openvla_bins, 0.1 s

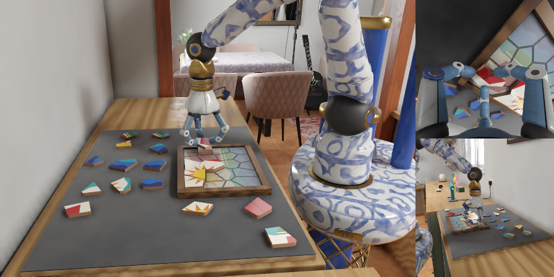R -14 9 940, 1 92 39, 25 37 -89, 37, tips 0 -26 132, 22 13 132, -23 13 133. Base. Camera 407, 0 -93 -37

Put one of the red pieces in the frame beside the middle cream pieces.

122 134 117 128 109 122 39 128 128 128 128 128 128 128 128 128 128 128 128
